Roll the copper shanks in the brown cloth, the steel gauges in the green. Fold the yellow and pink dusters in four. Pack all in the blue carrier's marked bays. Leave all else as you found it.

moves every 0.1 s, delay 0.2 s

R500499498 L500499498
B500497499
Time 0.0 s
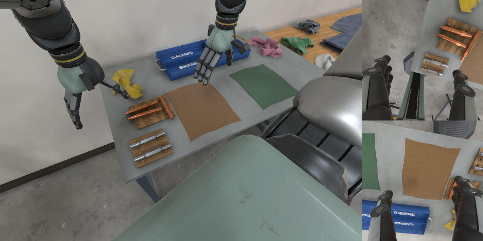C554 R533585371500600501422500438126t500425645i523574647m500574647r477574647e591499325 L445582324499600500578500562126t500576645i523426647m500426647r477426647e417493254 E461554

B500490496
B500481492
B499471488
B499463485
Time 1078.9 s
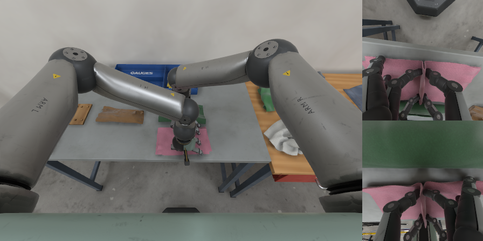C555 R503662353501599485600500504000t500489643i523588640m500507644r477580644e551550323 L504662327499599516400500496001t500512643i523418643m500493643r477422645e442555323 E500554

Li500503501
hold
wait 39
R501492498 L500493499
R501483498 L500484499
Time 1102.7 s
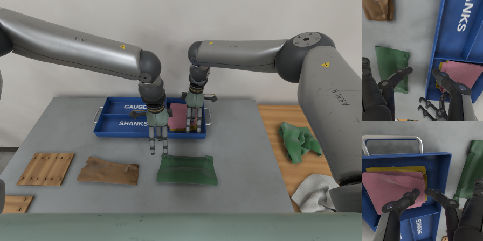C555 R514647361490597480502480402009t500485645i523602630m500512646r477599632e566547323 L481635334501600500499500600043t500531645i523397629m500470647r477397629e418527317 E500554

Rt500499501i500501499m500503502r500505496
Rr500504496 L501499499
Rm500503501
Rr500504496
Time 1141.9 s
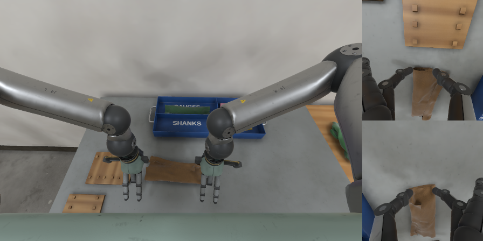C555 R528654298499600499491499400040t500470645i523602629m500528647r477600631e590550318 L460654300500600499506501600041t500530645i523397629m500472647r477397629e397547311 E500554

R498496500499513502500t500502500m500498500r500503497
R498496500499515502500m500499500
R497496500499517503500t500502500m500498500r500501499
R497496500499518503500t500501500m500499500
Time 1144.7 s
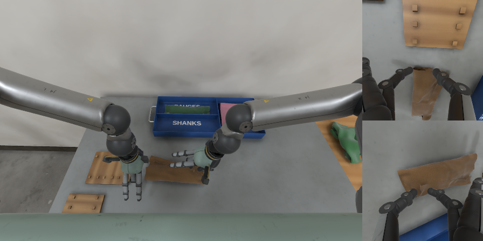C555 R516652303470595500406470519020t500480645i523601631m500518647r477599633e608560309 L460653300500600499505501600041t500530645i523397629m500472647r477397629e397547311 E500554

R500500499500500500500t500499500m500501500r500504496
R500499499i500503497r500504496
hold
Rt500499500m500501500
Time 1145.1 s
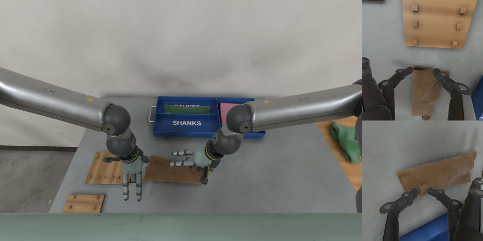C555 R516652303469595500407470521019t500481645i523601631m500518646r477598633e608561308 L460653300500600499505501600041t500530645i523397629m500472647r477397629e397547311 E500554

R500500499500499500500
R500500499501497500500t500498500m500502500r500504496
R499499499501495499500t500499500m500501500
R499498499502493499500t500498500m500502500r500506494
R499499500503490499500m500501500
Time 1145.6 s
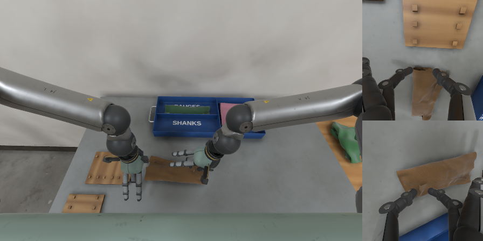C555 R516652303469595500407470519021t500480645i523601631m500519646r477598633e608561309 L460653300500600499505501600041t500530645i523397629m500472647r477397629e397547311 E500554

R500499500503488498500t500498500m500502500
R500498500503487498500m500501500r500504496
R499498500504486498500t500498500m500502500
R499499499504485498500t500499500m500501500e490493506
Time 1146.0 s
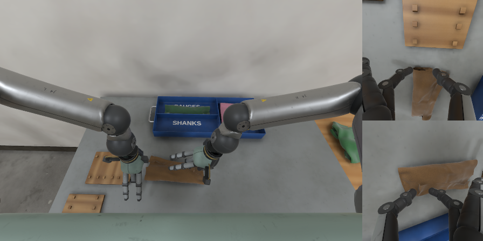C555 R516652303471596499404471504025t500478645i523601631m500520646r477599632e606560310 L460653300500600499506501600041t500530645i523397629m500472647r477397629e397547311 E500554

R499499500504484497500t500498500m500502500
R499498500504482497500t500499500m500501500
R499499499504482497500t500498500m500502500r500504496
R499499500505483498500m500501500
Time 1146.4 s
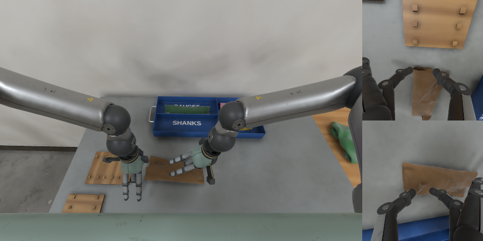C555 R515651303475597499405475481028t500476645i523601631m500522646r477599633e602557313 L460653300500600499505501600041t500530645i523397629m500472647r477397629e397547311 E500554

R500499500505483498500t500498500m500502500
R500498499504483497500m500501500
R499499499504484497500m500501500r500504496
R499499500504485498500t500499500m500501500
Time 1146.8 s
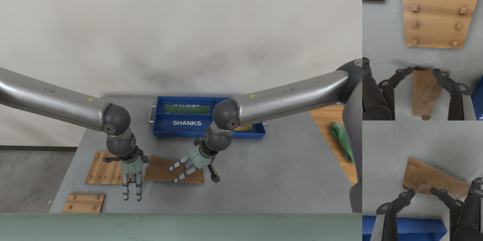C555 R515651304479598499413481454031t500475645i523601631m500524647r477598633e598555315 L460653300500600499506501600041t500530645i523397629m500472647r477397629e397547311 E500554

R499499500503485498500t500499500e491493504
R500499500502485498500t500499500m500501500
R500500499502485498500t500499500m500501500r500504496
R500500499502484498500t500499500m500501500
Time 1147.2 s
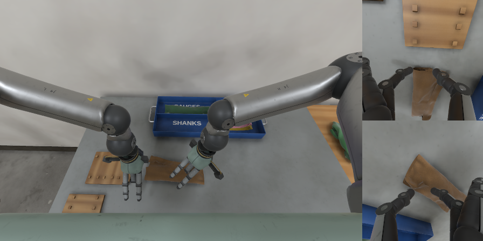C555 R515651304483599500426487434034t500474645i523601631m500525647r477598633e593553317 L460653300500600499506501600041t500530645i523397629m500472647r477397629e397547310 E500554

R499500500502482498500t500498500m500502500
R499500500502482498500m500501500
R500500500503483498500m500501500r500504496
R500501500503483497500
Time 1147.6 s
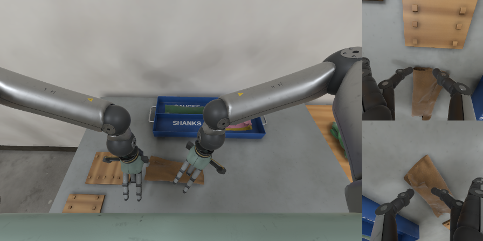C555 R515652304486599499445491417036t500472645i523601631m500526647r477598633e590551318 L460653300500600499505501600041t500530645i523397629m500472647r477397629e397547311 E500554

R500501499502483497500t500499500m500501500e488495504
R500501499501485498500
R500501499502487499500t500499500m500502500r500504496
R500501500502489499500t500499500m500501500
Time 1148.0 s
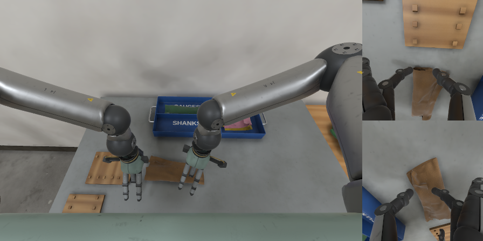C555 R514652304491600499468496405038t500471645i523601631m500527647r477597634e585550320 L460653300500600499505501600041t500530645i523397629m500472647r477397629e397547311 E500554

R500501499501491499500t500499500m500501500
R500501499501494499500t500499500m500501500
R500502499r500504497
R500503499500499500500
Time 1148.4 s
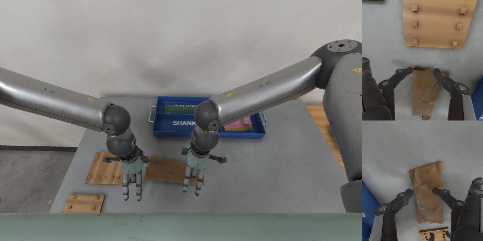C555 R514653305493600500485499401040t500470645i523601631m500528647r477597634e583549320 L460653300500600499506501600041t500530645i523397629m500472647r477397629e397547311 E500554

R501504499
R501505499r500504496
R501507499
R500507499r500504497
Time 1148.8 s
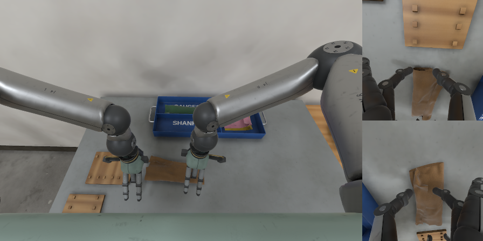C555 R514654305493600500488499401041t500470645i523601631m500529647r477599632e583550321 L460653300500600499506501600041t500530645i523397629m500472647r477397629e397547311 E500554

R500506499r500502498
R500504499r500504497
R501502499r500502498
R501501499r500501499
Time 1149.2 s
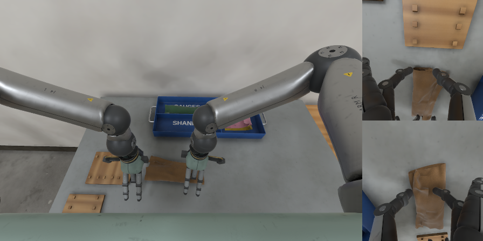C555 R514657305493600500488499401041t500470645i523601631m500529647r477601631e582552321 L460653300500600499505501600041t500530645i523397629m500472647r477397629e397547310 E500554

hold
Rr500502498
hold
hold
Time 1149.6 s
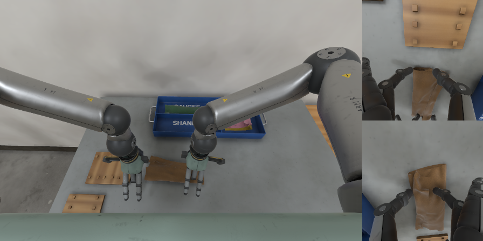C555 R514658305493600500488499401042t500470645i523601631m500529647r477601631e582553321 L460653300500600499505501600041t500530645i523397629m500472647r477397629e397547311 E500554

R502499499m500499500
R503498500t500502500i500502498m500498500r500502498
R502498501t500504499i500501499m500494499
R501499501t500509498i500499501m500487497r500499501
Rt500514496i500496503m500479493r500496503
